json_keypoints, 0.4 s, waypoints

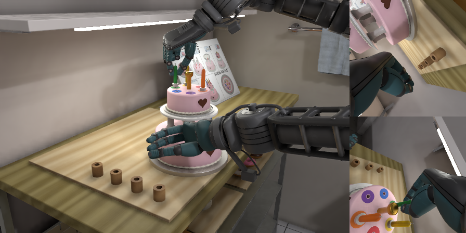R 623 -45 1118, 16 -34 -93, 95 32 5, 0, tips 16 34 124, 17 54 126, 6 45 63, -10 43 56. L 656 197 994, 96 17 -23, -12 96 25, 0, tips 14 -42 124, 21 -52 126, 4 -51 125, -13 -51 122. Base. Camera 596 780 1288, 3 -94 -34, -100 -3 0
{"right": {"points": [604.3, -4.6, 1229.5, 613.8, -48.3, 1117.7, 633.0, -41.7, 1118.6], "thumb": [16.0, 34.4, 124.1], "index": [16.7, 54.1, 125.6], "middle": [6.3, 45.3, 62.7], "ring": [-10.0, 42.7, 56.0]}, "left": {"points": [541.5, 176.6, 1021.1, 655.3, 207.1, 996.0, 657.6, 187.8, 991.1], "thumb": [14.3, -41.9, 124.3], "index": [21.2, -51.5, 125.8], "middle": [4.1, -51.0, 125.0], "ring": [-13.0, -51.3, 121.7]}, "base": [0.0, 0.0, 0.000]}

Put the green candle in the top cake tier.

{"right": {"points": [604.2, -4.2, 1225.4, 613.9, -47.8, 1113.5, 632.8, -41.4, 1114.4], "thumb": [17.0, 44.9, 121.1], "index": [18.1, 43.5, 122.0], "middle": [6.3, 44.5, 62.9], "ring": [-9.9, 42.7, 55.9]}, "left": {"points": [541.4, 176.6, 1021.1, 655.2, 207.0, 996.0, 657.5, 187.8, 991.1], "thumb": [15.3, -45.1, 123.3], "index": [21.4, -48.6, 124.7], "middle": [4.1, -50.5, 124.8]}}
